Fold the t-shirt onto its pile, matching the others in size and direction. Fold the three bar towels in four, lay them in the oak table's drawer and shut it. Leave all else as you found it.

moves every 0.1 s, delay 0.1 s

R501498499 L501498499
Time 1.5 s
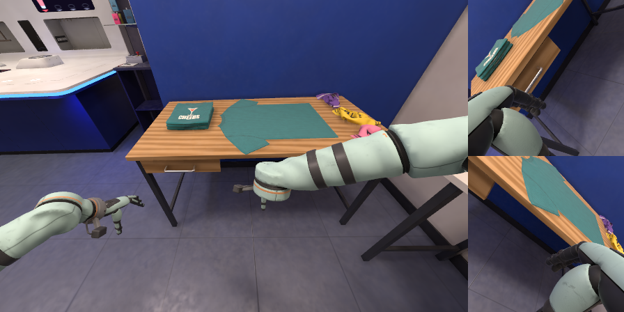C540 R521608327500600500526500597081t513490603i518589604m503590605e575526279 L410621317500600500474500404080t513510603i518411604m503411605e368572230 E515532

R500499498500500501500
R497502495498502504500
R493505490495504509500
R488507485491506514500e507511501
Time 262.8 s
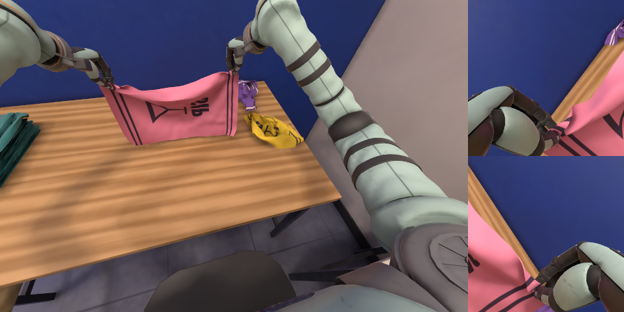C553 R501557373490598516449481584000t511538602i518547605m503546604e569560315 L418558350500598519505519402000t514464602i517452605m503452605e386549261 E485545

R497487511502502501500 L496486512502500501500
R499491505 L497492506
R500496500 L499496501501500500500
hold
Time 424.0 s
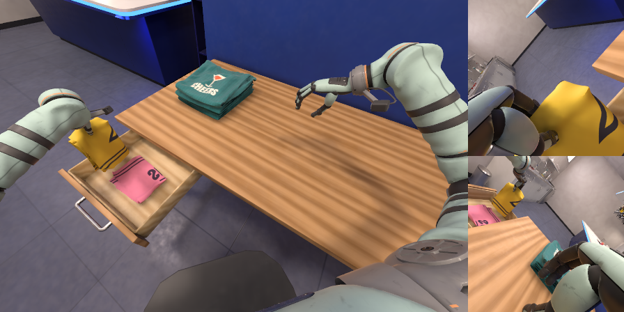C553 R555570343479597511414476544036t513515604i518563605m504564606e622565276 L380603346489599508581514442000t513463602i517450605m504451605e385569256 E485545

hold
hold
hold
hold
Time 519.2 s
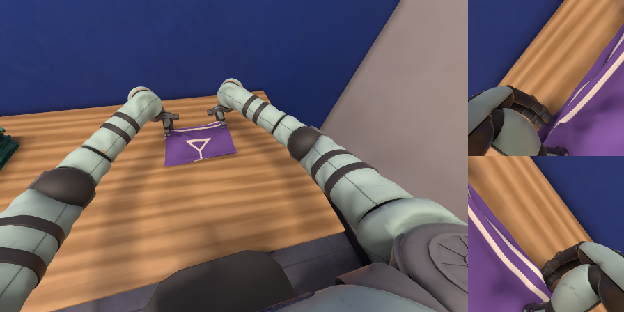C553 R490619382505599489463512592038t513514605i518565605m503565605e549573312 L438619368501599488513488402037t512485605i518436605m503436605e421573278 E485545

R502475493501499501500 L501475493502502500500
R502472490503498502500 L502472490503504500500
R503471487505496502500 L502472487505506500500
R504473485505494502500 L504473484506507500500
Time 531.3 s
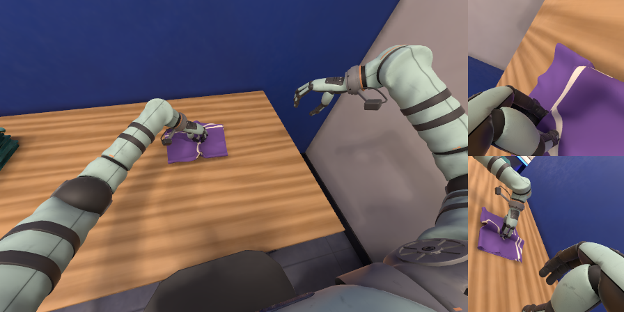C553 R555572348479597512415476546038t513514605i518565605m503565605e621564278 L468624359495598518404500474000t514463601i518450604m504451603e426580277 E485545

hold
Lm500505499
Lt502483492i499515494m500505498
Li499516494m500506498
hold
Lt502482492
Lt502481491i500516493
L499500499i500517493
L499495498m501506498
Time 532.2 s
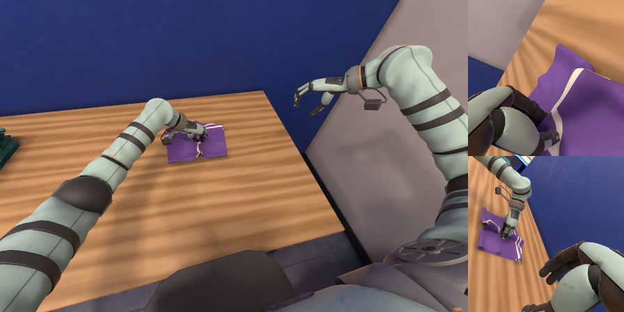C553 R555572348479597512415476546038t513514605i518565605m503565605e621564278 L468623359495598518404500474000t513463602i514451605m503453604e426580277 E485545

L499489498499500499500
L499482498
L499477497498500499500t503480490m500506497
L499476496i503517493
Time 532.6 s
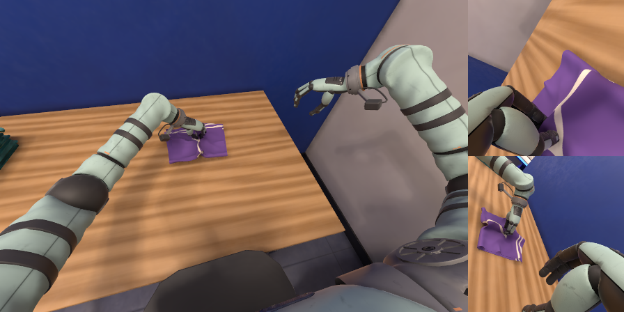C553 R555572348479597512415476546038t513514605i518565605m503565605e621564277 L468617358496599516404500474000t513463602i513451605m504454604e425577277 E485545

L499475497498500500500
L499478498498500500500
L500482498
L500488498499500499500
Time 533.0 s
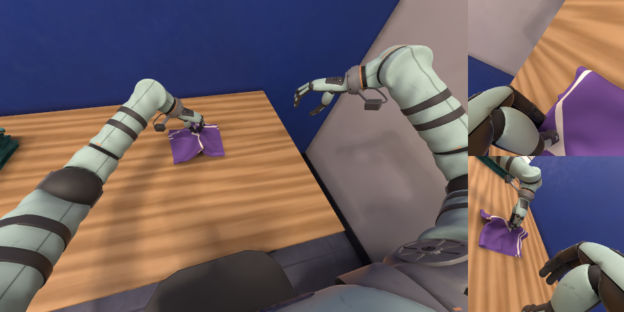C553 R555572348479597512415476546038t513514605i518565605m503565605e621564277 L468608357496599514404500474000t513463602i513451605m503454604e423573279 E485545

hold
hold
hold
hold
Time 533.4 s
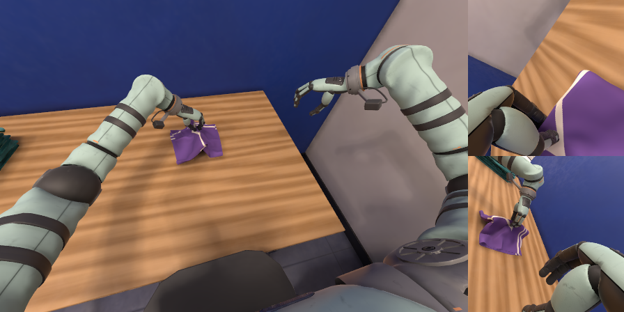C553 R555572348479597512415476546038t513514605i518565605m503565605e621564277 L468607357497599513404500474000t513463602i514451605m503454604e423573279 E485545

hold
Li503518492
hold
L499495498
L499489497499500500500
L499483496498499500500
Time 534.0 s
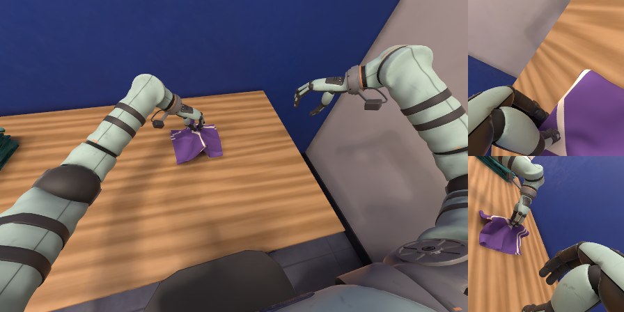C553 R555572348479597512415476546038t513514605i518565605m503565605e621564277 L468605357496599513404500474000t515463602i517451605m503455604e423572279 E485545

L498479495498498499500
L498477494498498499500
L498476492497498499500
L497475491497498499500
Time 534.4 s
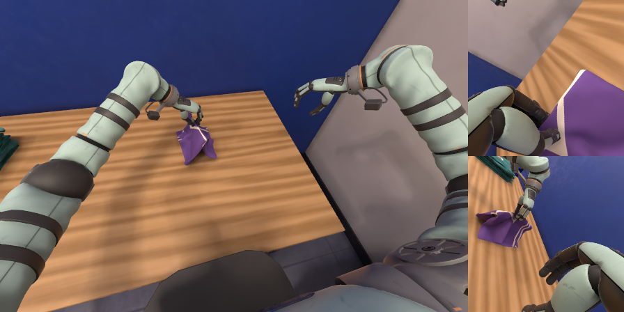C553 R555572348479597512415476546038t513514605i518565605m503565605e621564277 L467596355497600509404500471000t515463602i517451605m503455604e420569280 E485545

L497474491497497498500
L496475489498494497500
L495476488498493496500
L494478487498493495500
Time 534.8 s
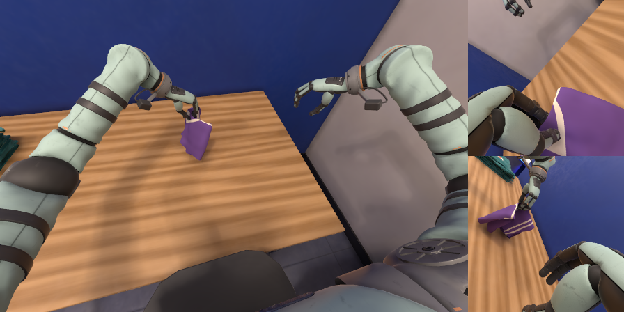C553 R555572348479597512415476546038t513514605i518565605m503565605e621564277 L466585350501600506407503463000t515463602i517451605m503455604e415566279 E485545

L493480487498493496500
L494482487498493497500
L495485488499494497500
L496489491499496498500
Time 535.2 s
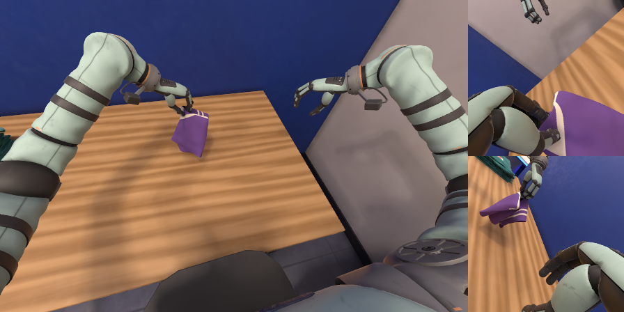C553 R555572348479597512415476546038t513514605i518565605m503565605e621564277 L464578345505600504412506453000t515463602i517451605m503455604e408565276 E485545

L497494495
hold
L500499499500500499500
hold
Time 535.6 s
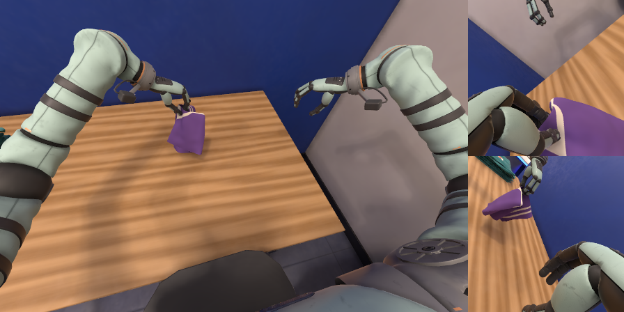C553 R555572348479597512415476546038t513514605i518565605m503565605e621564277 L463577345506600503413507452000t515463602i517451605m503455604e407565276 E485545

hold
hold
hold
hold
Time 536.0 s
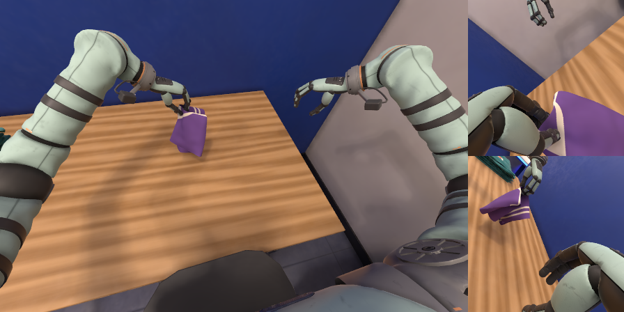C553 R555572348479597512415476546038t513514605i518565605m503565605e621564277 L463577345506600503413507452000t515463602i517451605m503455604e407565276 E485545

hold
hold
hold
hold
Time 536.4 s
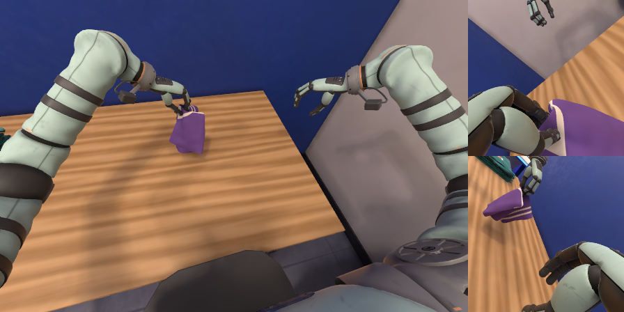C553 R555572348479597512415476546038t513514605i518565605m503565605e621564277 L463577345506600503413507452000t515463602i517451605m503455604e407565276 E485545

hold
hold
hold
hold
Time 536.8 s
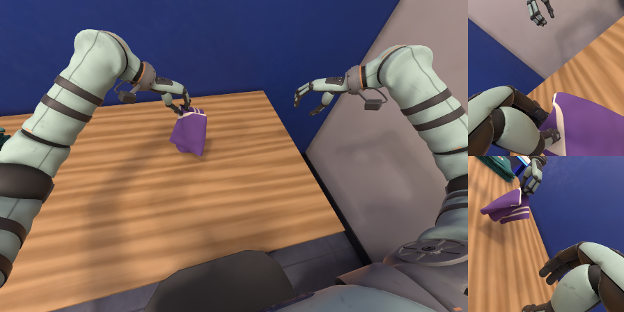C553 R555572348479597512415476546038t513514605i518565605m503565605e621564277 L463577345506600503413507452000t515463602i517451605m503455604e407565276 E485545

hold
hold
hold
hold
